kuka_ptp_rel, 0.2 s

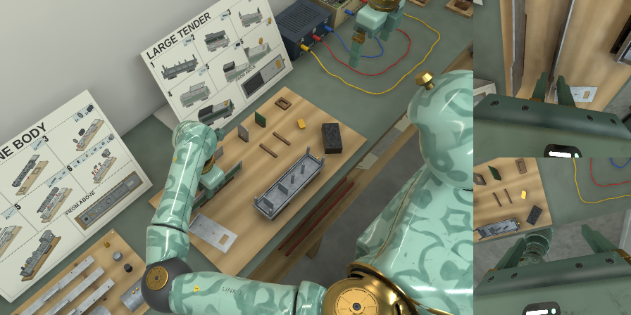R joints 142 57 -110 112 -104 121 -169, 416 -280 280, 0 0 -100, 0 -100 0, 110. L joints 83 34 -75 93 117 -118 7, 524 169 58, 0 0 -100, -100 -1 0, 21. Torso joints 294. Base. Camera 88 438 948, 42 -36 -83, -70 -71 -4

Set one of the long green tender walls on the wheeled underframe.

L: PTP_REL {A1 -0.07, A2 0.08, A3 -0.05, A4 -0.06, A5 -0.04, A6 0.11, A7 0.30}
L: GRIP(0.0)
